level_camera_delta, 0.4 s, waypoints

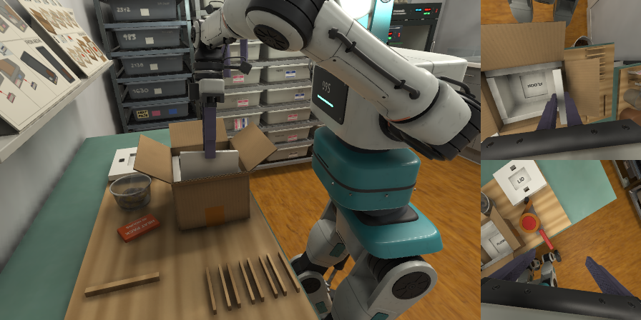R -21 160 1025, 0 100 0, 42 0 91, 128. L -83 280 601, -5 97 -23, 26 -21 -94, 18. Base. Camera 488, -2 45 89, 100 3 0

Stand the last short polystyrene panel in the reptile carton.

R500500500 L495531499503500489495 B500500500
